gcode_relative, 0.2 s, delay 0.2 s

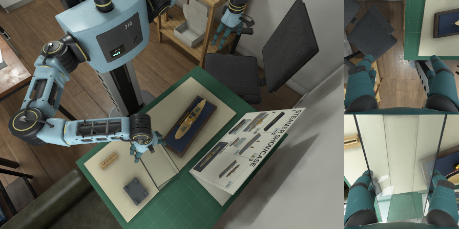R 480 -199 943, 0 0 -100, 18 98 0, 112, tips 18 -66 131, 19 67 131, -19 66 131, -19 -66 131. L 378 365 1084, 0 0 -100, 0 -100 0, 112, tips 19 66 131, 19 -66 131, -19 -66 131, -19 66 131. Base. Camera 702 -278 1687, -32 30 -90, 69 72 0

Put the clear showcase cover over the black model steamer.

T1 G91 G1 X-0.4 Y0.1 Z-0.4 A0.0 B0.0 C0.0 S93.5
T1 M100 (thumb) 0.0 9.5 0.0
T1 M100 (index) 0.0 -9.4 0.0
T1 M100 (middle) 0.0 -9.5 0.1
T1 M100 (ring) 0.0 9.6 0.1
